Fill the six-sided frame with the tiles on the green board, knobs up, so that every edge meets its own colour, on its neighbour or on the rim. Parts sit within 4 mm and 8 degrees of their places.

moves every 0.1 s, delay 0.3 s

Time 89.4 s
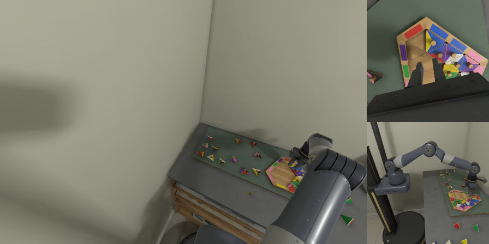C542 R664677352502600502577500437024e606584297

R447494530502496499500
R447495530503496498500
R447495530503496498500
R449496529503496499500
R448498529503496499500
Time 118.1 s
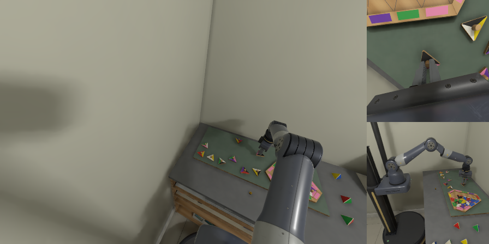C542 R632677373500600500435500424010e592582308

R512496472500450501500
R512496472500449500500
R511497471500449500500
R511498471500449501500
R512499472500450501500
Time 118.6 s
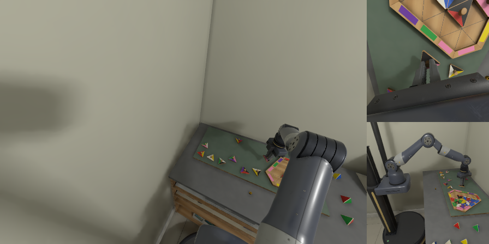C542 R637674361500600500506500400010e594575302

R512500472501450500500
R511501472501449500500
R511501472500450500500
R512502472500449500500
R511503472500450500500
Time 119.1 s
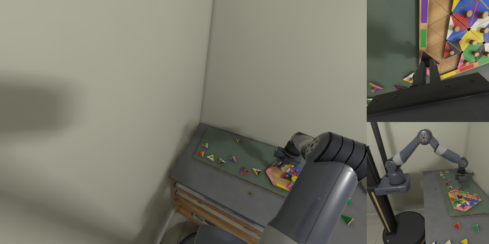C542 R644674344500600500590500455010e598567293

R509504476500457500500
R507505482500465500500
R504508488500476500500
R502509492500485500500
R500506496500492500500
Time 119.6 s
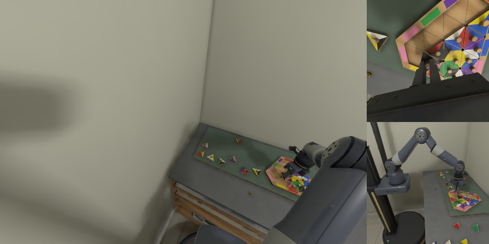C542 R650677332500600500593500536010e601565287

hold
hold
R500499499
R500500499
R500505499
R501510499
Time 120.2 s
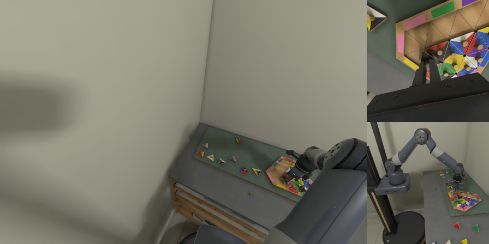C542 R650679330500600500587500550010e602566287

R503510499
R504507499
hold
R500501499500500500514
hold
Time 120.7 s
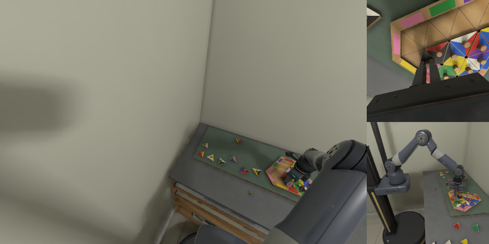C542 R651684330500600500587500549010e604569288

hold
hold
R500498499
R500491499
R498484500500501500500
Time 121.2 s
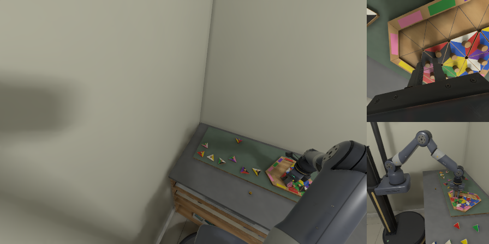C542 R652684330500600500587500549024e605570288

R493485502500507500500
R487490505500514500500
R475493510500524500500
R464494515500534499500
R453496521500542499500
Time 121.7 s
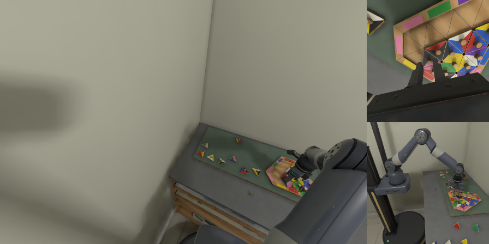C542 R649679331500600500592500540024e602566287

R446500524500548500500
R450503522500546500500
R460505517500540500500
R472506512500531500500
R481505507500522501500
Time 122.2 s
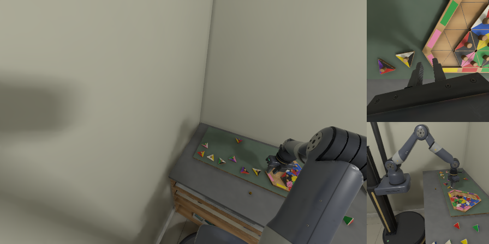C542 R625678342500600500594500465024e589561293

R492503503500511501500
hold
R500499499
R500499499501500500500
hold
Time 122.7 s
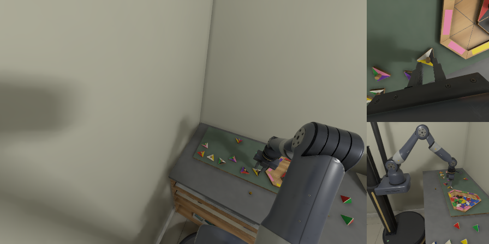C542 R616680346500600499576500435024e585561297

R500499499
R500500499
R500504499
R500509499
R500510498
R500509499500500500494
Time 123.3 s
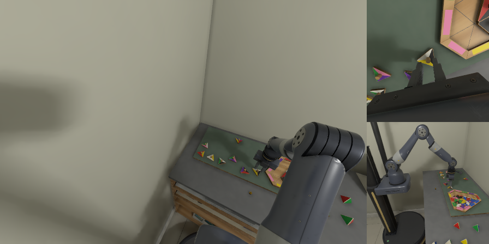C542 R616681346500600500576500435024e585562297

R500506499
R500503499500500500476
hold
hold
hold
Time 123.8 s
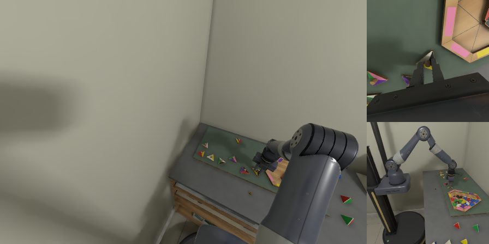C542 R616685346500600500576500435018e586564298

R500498499
R500492499
R500485499500499500500
R504481496500495500500
R510481493500489500500
R519484488500481500500
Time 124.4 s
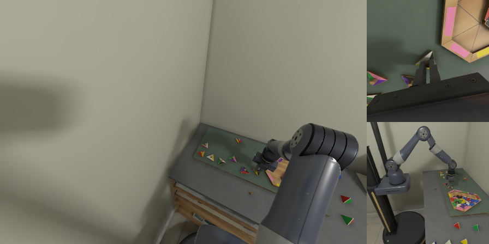C542 R616684346500600500576500435010e586563298

R528487483500474500500
R536492477500467500500
R540497474500464500500
R536503477500467500500
R528507482500473500500
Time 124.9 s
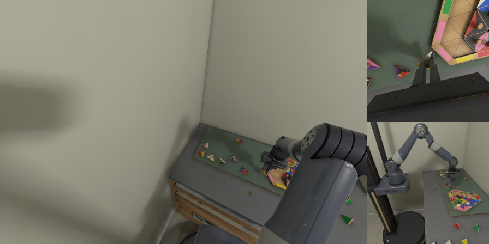C542 R626675340500600500594500465010e590559291

R518509488500481500500
R511510492500488500500
R505506496
hold
R500499499501500499500
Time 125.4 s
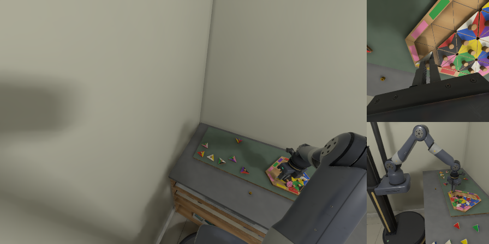C542 R641678331499600500599501512010e597562287

hold
R499499499500500500500
hold
hold
R500506500
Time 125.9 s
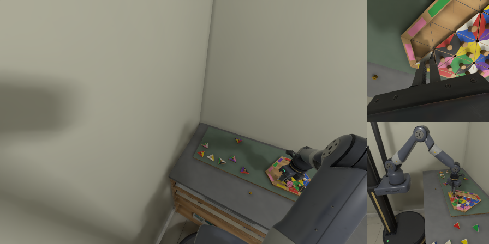C542 R642679330500600500599500516010e599563287

R500511499
R501510497
R502507496
R501504497
R500502499500500500514
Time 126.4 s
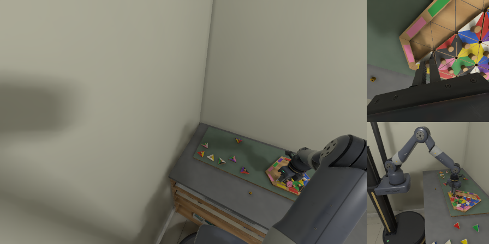C542 R643683330500600500599500516010e600565288

hold
hold
hold
R500497499
R500491499
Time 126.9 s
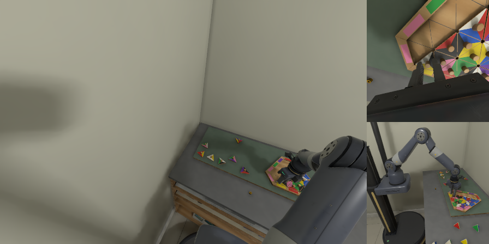C542 R643684329500600500599500516024e601566288

R499484499
R493485502501500500500
R486490505501501500500
R476494510501501500500
R465495515502501500500
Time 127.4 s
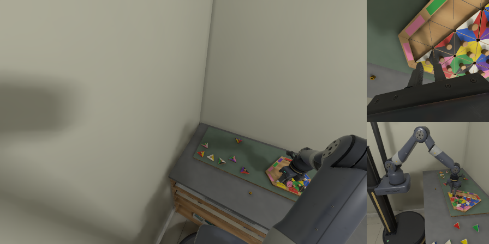C542 R643680329500600500599500516024e599564287

R453495521502501500500
R446495524502502501500
R444495525502502501500
R443494526503502500500
R443495525503502500500
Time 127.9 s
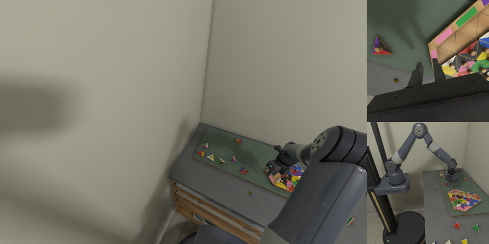C542 R625677338500600503599500514024e590558290

R442496525503502501500
R443497525503502501500
R443498525503501501500
R442501526503501501500
R442502526503502501500
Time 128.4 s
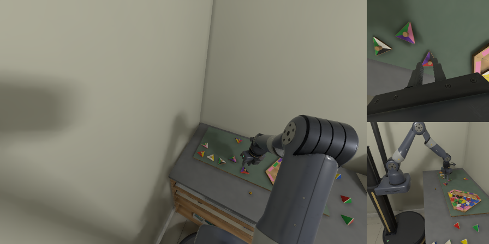C542 R593675352500600508599500510024e574554295

R443503526503502500500
R444504526503502500500
R444505525502502501500
R444505525503501501500
R451505521503501501500
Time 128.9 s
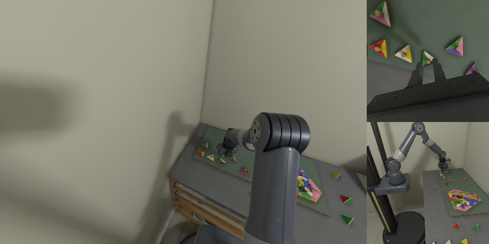C542 R562676367500599513600499507024e557556302

R460505517502501501500
R473504512502501500500
R483504507502501500500
R493502503
hold
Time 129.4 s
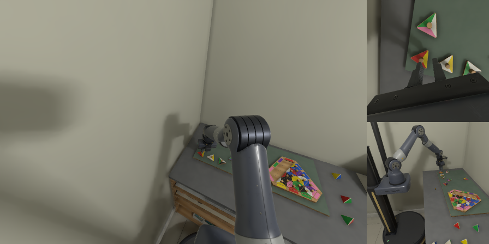C542 R536679379499599516600500504024e543563308

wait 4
R501499498
hold
hold
R501499499
hold
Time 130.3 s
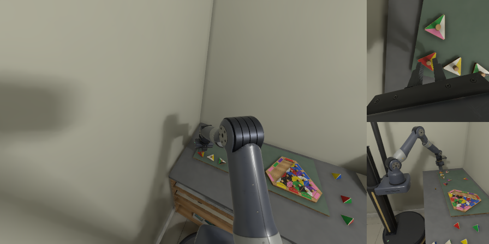C542 R533680380500598518600500503024e540564309

hold
R500504498
R500509498
R500510499
R501508499500500500494
R501505499
R501503499500500500480
hold
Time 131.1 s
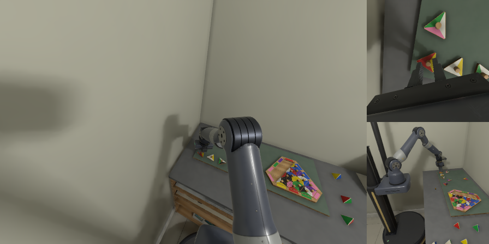C542 R533683380500598517600500503024e540566311

hold
hold
R500498499
R500491499
R501484499
R507481498500501500500
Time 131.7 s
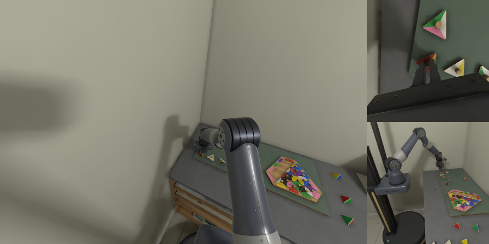C542 R533685380500599517600500503010e540567311

R514481497500502500500
R526483495500504501500
R537487494500506500500
R549490493500507500500
R557492491500507500500
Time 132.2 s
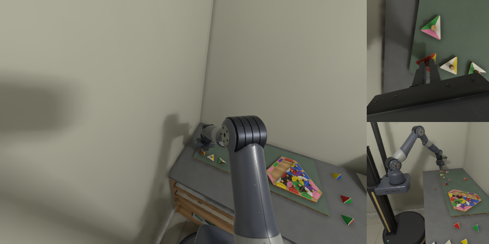C542 R537677380500599517600500501011e544561307

R560494490500507500500
R561495491500508499500
R561495491500508499500
R562495490500508500500
R561495490500508500500
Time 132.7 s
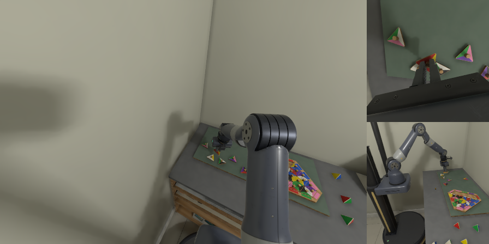C542 R563673376501599517599501490011e555558304

R562496491500508500500
R560498491500508499500
R560500491500508499500
R561501491500508500500
R561502491500508500500
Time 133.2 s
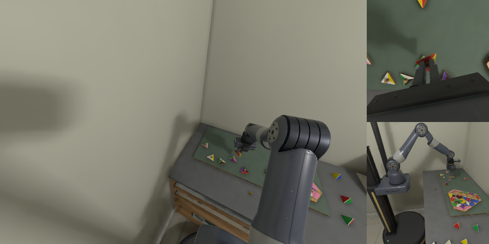C542 R596671371504599516597501475011e572559301

R560503490500508499500
R560503490501508499500
R560503491501508499500
R560504491500508499500
R561505491500508500500
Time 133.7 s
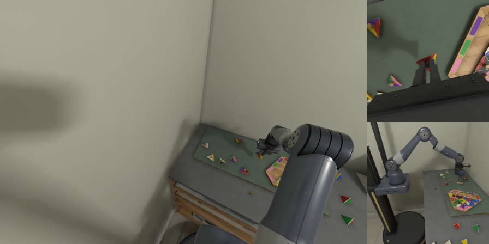C542 R629672367506599515592500461011e588566299

R559505491500508500500
R550505492500507499500
R538506494500505499500
R525508496500504499500
R514509497
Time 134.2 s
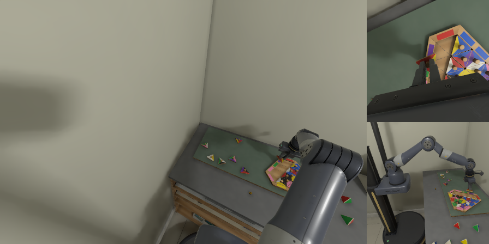C542 R665675361509599514584500446011e607585297

R506506499501501500500
hold
hold
hold
hold
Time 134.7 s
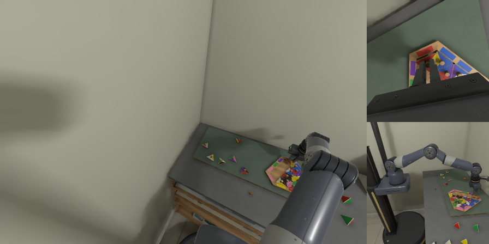C542 R675679360510599514581500442011e611592297

hold
R498499500
hold
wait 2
R499505498
R499511498
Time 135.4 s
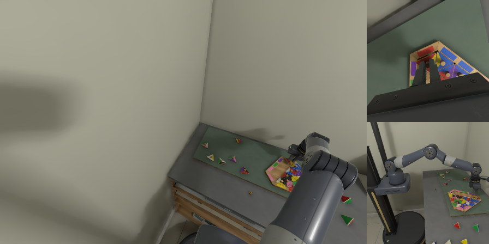C542 R674679360510598514581500442011e611592297

R501511499
R503506499
R502503499
R500501499500500500513
hold
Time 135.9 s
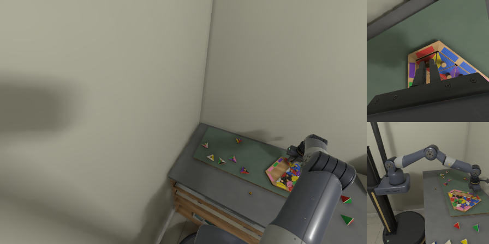C542 R675683360510599514581500442011e612595298

hold
hold
R500498499
R500491499
R499484500
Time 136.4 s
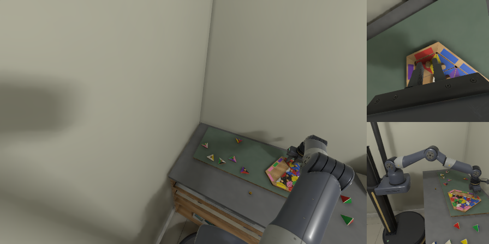C542 R675683360510599514581500442024e612596298

R494485503500500499500
R487490508501500499500
R478493516
R468495523501500499500
R458494531502500498500
